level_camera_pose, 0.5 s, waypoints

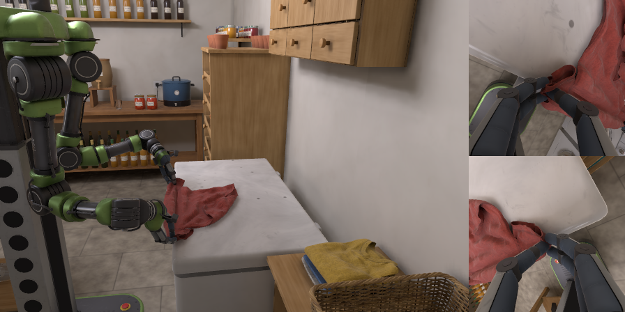R -198 602 949, 32 87 38, -24 46 -86, 0, tips 0 -5 146, 12 5 147, -12 6 147. L -267 602 1394, 42 87 -26, 49 -46 -74, 0, tips 0 6 145, 12 -6 147, -12 -4 146. Base. Camera 1484, 0 32 95, 100 -1 0
R450651487532587538476546414000t500500500i500500500m500500500 L433650599542587474549454426000t500500500i500500500m500500500 B500500500

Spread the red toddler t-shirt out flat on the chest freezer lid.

R449652489532587537475546414000t500529481i500476486m500478488 L433651598543586474549453426000t500472482i500524487m500522489
